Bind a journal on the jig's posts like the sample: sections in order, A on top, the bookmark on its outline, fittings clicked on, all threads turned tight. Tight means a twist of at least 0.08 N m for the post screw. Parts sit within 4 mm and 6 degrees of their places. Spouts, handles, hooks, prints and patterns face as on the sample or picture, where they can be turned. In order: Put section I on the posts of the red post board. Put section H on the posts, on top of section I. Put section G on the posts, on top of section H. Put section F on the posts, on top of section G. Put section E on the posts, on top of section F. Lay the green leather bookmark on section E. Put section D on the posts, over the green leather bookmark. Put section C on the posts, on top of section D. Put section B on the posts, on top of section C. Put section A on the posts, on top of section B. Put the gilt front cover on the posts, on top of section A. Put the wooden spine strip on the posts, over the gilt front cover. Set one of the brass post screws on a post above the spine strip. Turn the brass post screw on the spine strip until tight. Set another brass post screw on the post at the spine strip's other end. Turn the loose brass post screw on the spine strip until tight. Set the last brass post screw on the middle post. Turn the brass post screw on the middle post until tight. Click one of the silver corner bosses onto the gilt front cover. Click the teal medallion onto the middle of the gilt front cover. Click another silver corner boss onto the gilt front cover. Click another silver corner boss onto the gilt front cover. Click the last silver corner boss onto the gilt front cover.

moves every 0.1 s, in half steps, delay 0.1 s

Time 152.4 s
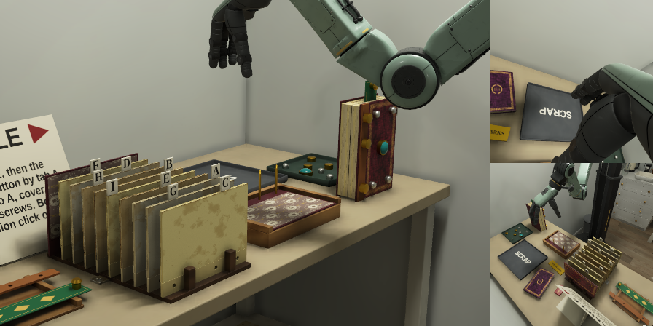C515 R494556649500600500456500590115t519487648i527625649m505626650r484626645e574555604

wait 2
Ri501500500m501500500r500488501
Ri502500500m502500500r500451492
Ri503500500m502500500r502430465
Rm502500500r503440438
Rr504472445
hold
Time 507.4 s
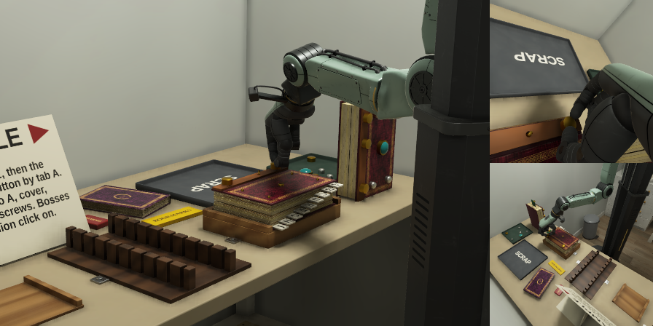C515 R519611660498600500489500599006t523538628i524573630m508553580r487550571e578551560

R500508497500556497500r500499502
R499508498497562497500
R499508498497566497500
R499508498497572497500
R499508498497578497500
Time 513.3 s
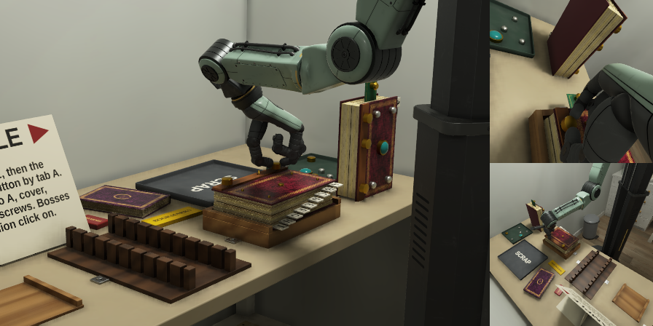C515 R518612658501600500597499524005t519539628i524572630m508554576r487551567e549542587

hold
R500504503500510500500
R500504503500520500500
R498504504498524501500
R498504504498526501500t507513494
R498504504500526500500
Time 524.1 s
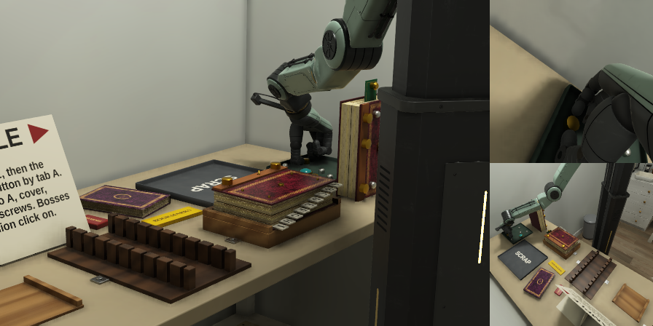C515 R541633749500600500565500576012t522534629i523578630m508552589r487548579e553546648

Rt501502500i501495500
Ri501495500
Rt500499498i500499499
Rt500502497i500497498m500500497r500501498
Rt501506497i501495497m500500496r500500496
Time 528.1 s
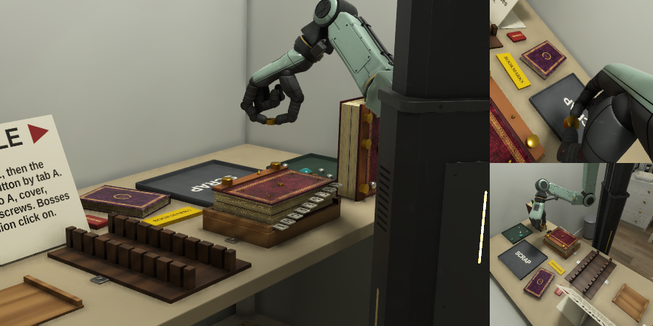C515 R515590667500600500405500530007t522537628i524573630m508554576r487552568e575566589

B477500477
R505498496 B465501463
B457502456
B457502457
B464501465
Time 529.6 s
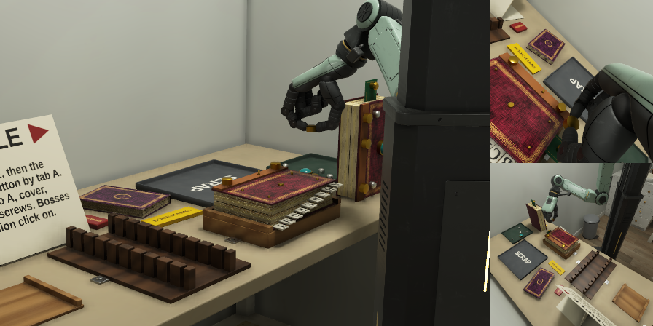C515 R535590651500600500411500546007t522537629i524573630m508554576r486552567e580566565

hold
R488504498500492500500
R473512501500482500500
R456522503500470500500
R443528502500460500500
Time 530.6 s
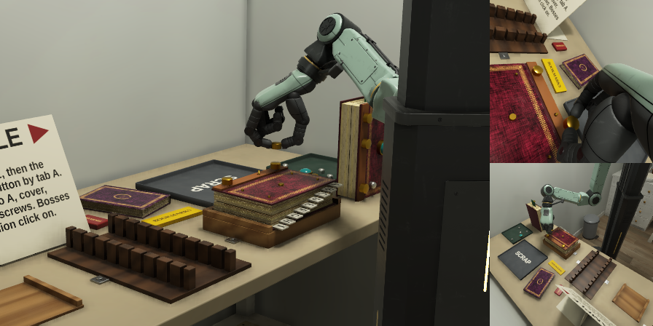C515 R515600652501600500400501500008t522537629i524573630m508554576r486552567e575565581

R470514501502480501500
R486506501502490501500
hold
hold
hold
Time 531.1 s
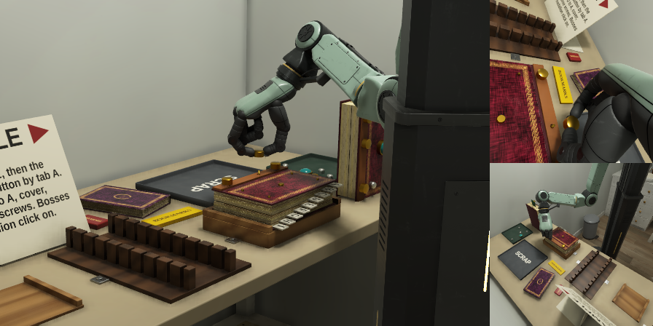C515 R508604653500600500402500482008t522537629i524573630m508554576r486552567e571564587

R501510493
R500520484
R501522483
R502518486
R501516493
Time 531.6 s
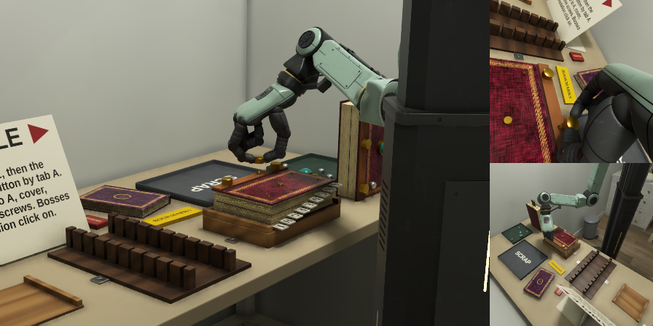C515 R508608650500600500402500482008t522537629i524573630m508554576r486552567e573565583

R500516497
R500514500
R500512500
hold
Rt502507497
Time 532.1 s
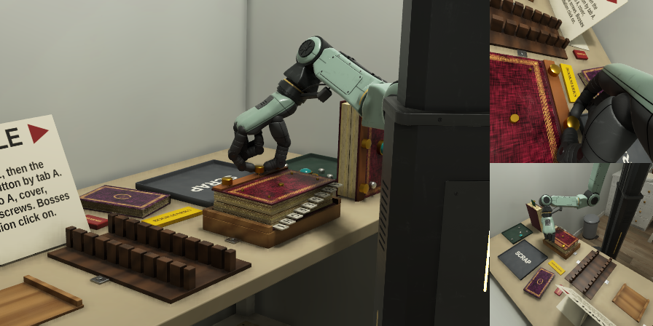C515 R508612650500600500402500482007t522537629i524573630m508554576r486552567e573565582

hold
hold
R501500498500508500500t502508497i501493497
R501500498500516500500i501492497
R501500498500528500500
R503500500500542500500
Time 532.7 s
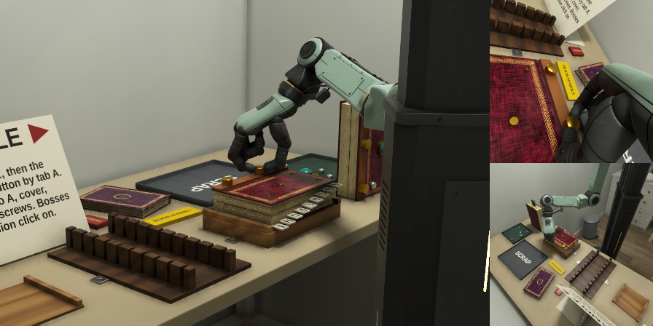C515 R508612650500600500400500491007t522537629i524572630m508554576r486552567e573565581

R503500500500556500500
R504502498502566501500
R503500497502568501500
R503500497501564498500
R503500497501560498500
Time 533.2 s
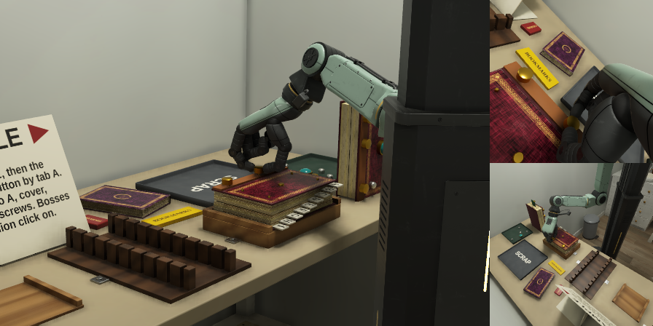C515 R509612650500600500411500545007t522537629i524573630m508554576r486552567e579566568

R503500497502556501500
R503500497502554501500
R503500497503554500500
R503502497501554498500
R503502497500554500500
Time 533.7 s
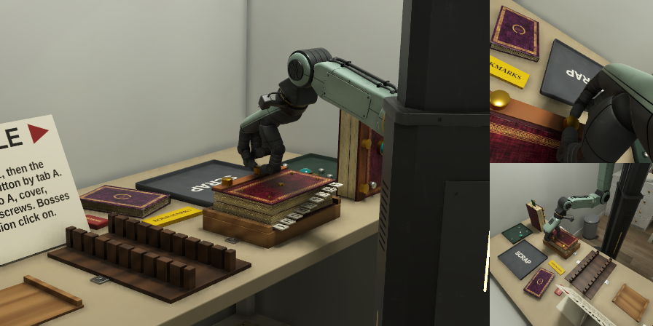C515 R509612649500600500450500587007t522537629i524573630m508554576r486552567e584566561

R503500497500554500500
R501500496501556498500
R500502497501560498500
R500500497500560500500
R500500497500554500500
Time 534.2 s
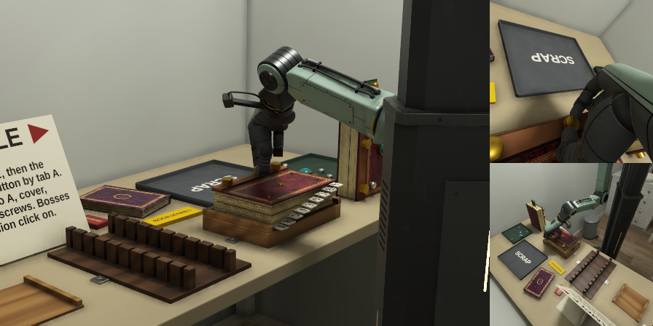C515 R509612649499600500496500600007t523537629i524573630m508554576r486552567e582566564

R500500497500546497500
R500500497500534497500
R500500497500522500500
R500500500500510500500
R500500500
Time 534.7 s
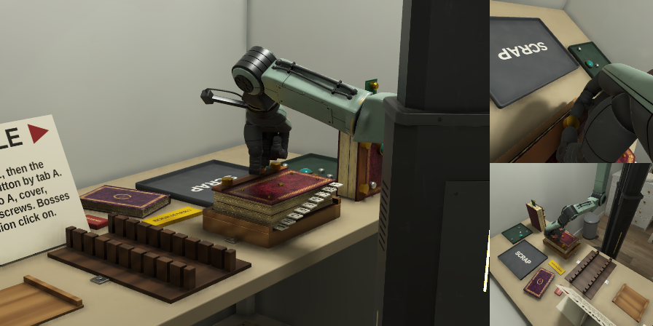C515 R509612649500600501529499596007t523537629i524573630m508554576r486552567e575566569

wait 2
Rt501505498i501494497
R500498500t500502499i500498499
R500496500500496500500t500499500i500501500
R500494500500490500500
R500496500500480500500t500499500i500501500
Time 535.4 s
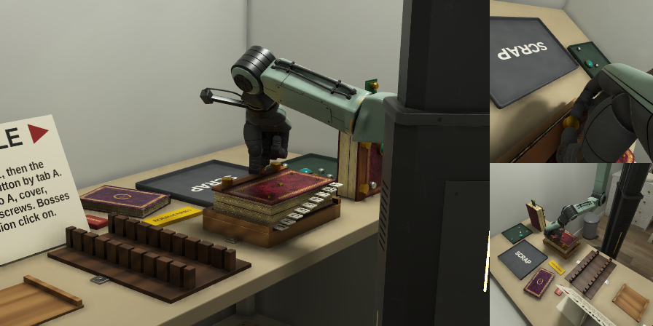C515 R509611649500600501528499596009t523536629i524574631m508554576r486552567e575566569

R500498500500468500500t500499500
R500500500500452500500t500497500i500502499
R500500500500442500500
R499500502500440500500t500499500
R500500503502442501500t500501500
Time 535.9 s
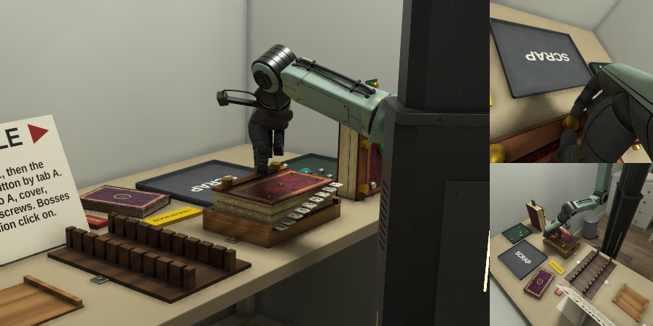C515 R509611649501600500487500599013t523533629i524576630m508554576r486552567e583566564

R500500503500444503500i500501501m500499502r500499502
R499500502499446502500m500499506r500498506
R499498502500446500500m500498509r501497508
R499500502502446501500i500501500m500499509r501498508
R499500502502446501500m500500507r501499506
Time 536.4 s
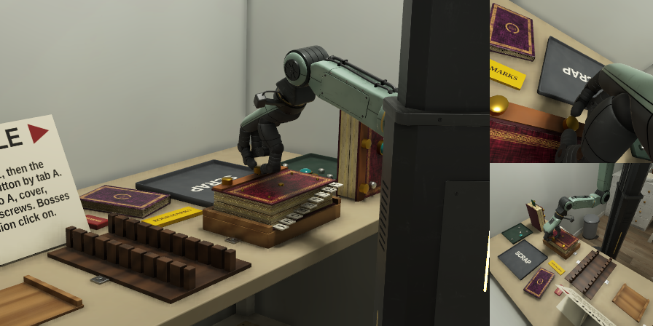C515 R509611649500600500442500582012t522534629i524577631m508553582r486549572e584566561

R500500500500444500500r500500504
R500500500498444499500m500500502
R499500502498440499500m500500501
R499500502500436500500r500500501
R497500500500432500500
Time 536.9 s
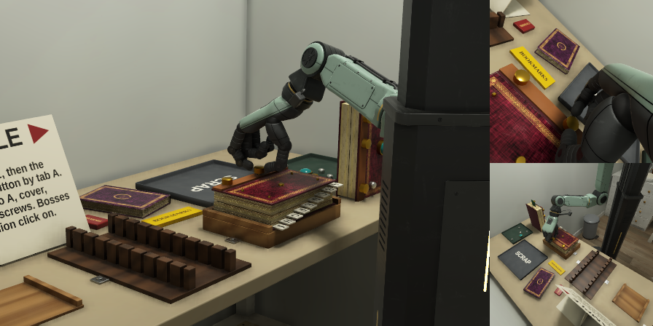C515 R509611649500600501406500534012t522534629i524578631m508552589r487548579e578566570

R497500500498426499500
R499500502498428499500
R500500500497440500500
R498500499498456499500
R498500499498470499500
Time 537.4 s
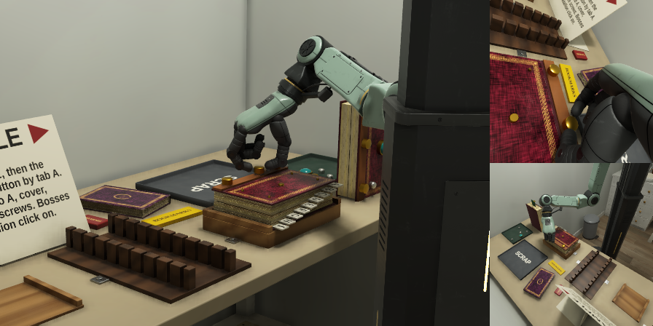C515 R508611650499600501404499473012t522534629i524578631m508552589r487548580e571564586

R498500499498482499500
hold
hold
hold
Rt500503500i500497500
Rt500505500i500495500
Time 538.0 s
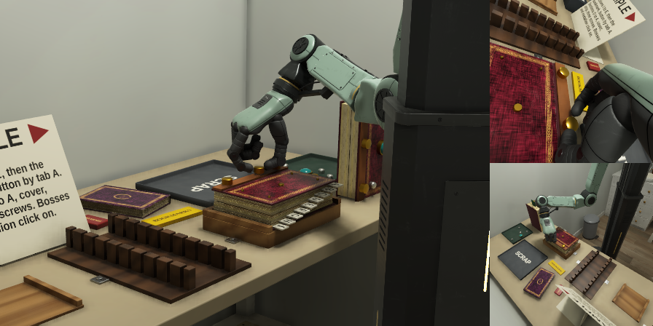C515 R508611649500600500407500463012t523534629i524578631m508552589r487548580e570563588

R502502501500502500500i500495500
R502502501500506500500t500499500i501495500
R500500500500510500500t500499499i500498499
R500500500500518500500t500503498i501495498m500500498r500500498
R503502500500530500500t501507497i501493496m500500496r500500496
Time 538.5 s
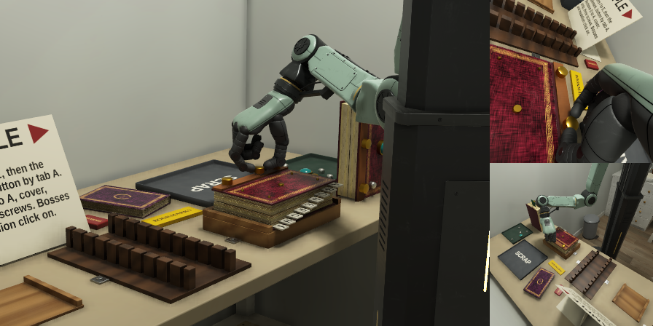C515 R508611649500600500405500468008t522536629i524574631m508552589r487548580e571564586

R503500500500542500500t501508496i501493496
R503500500502558501500t501509497i501492496m500500496r500500496
R503500500503570500500m500500496r500500497
R503500500500572500500t501507498m500500496r500500497
R503502500500570500500m500500496r500501497
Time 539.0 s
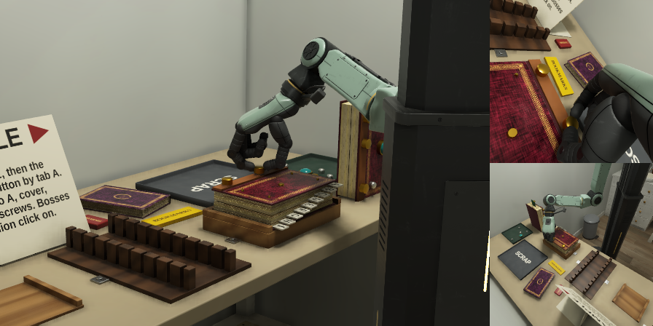C515 R508611650500600500402500519005t522538628i524573630m508553583r487548574e578566571

R503502500502564501500m500500496r500501497
R504502498503558500500
R503502497503556500500m500501497r500501497
R501502498500556500500
R501502498500554500500
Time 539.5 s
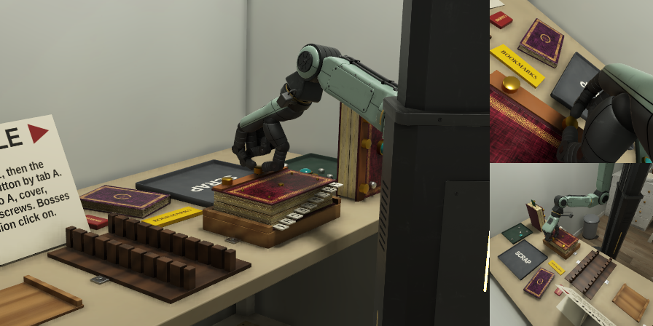C515 R509611649500600500429500570006t522538628i524573630m508553577r487550569e583566562

R501502498500554500500m500501499r500502498
R501502498500554500500
R501502498501554498500
R501502498501556498500
R501502498500560500500
